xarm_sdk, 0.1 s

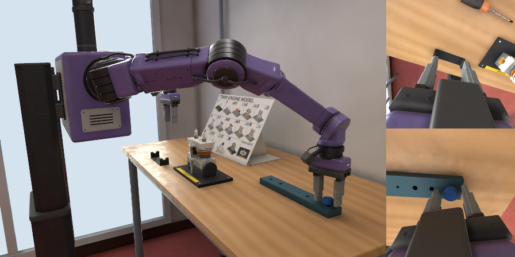R 576 -488 43, 0 -1 -100, 24 -97 0, 44. L 422 258 181, 0 0 -100, 16 -99 0, 50. Base. Camera -106 -1069 416, 43 88 -19, 90 -44 -4
right.set_servo_cartesian([576.2, -487.9, 42.6, 179.7, 0.3, 14.0])
right.set_gripper_position(402)
left.set_servo_cartesian([422.2, 258.5, 180.8, -179.7, 0.0, 9.1])
left.set_gripper_position(455)
base.move(0.0, 0.0, 0.0)

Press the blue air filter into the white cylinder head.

right.set_servo_cartesian([576.3, -487.9, 42.5, 179.7, 0.2, 14.0])
left.set_servo_cartesian([421.9, 258.7, 180.7, -179.7, -0.1, 9.1])
base.move(-0.1, 0.1, 0.0)
